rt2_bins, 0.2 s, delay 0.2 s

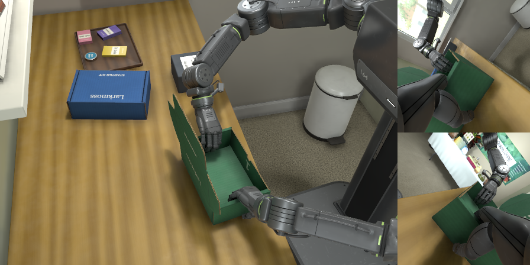R 541 -128 27, 13 12 -98, -11 99 11, 19, tips 13 23 105, 18 55 105, 4 55 105, -10 55 102, -23 57 92. L 539 105 20, 27 -17 -95, 8 99 -15, 17, tips 13 -24 104, 18 -54 105, 3 -55 105, -10 -55 102, -24 -57 92. Base. Camera 857 609 958, -24 -63 -74, -94 34 1

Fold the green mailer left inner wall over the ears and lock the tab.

0 128 128 128 128 128 128 232 128 128 128 128 127 128 128 127 128 128 127 128 128 128 128 128 128 127 128 128 128 226 128 127 128 127 125 128 128 130 128 128 129 128 128 130 128 128 128 128
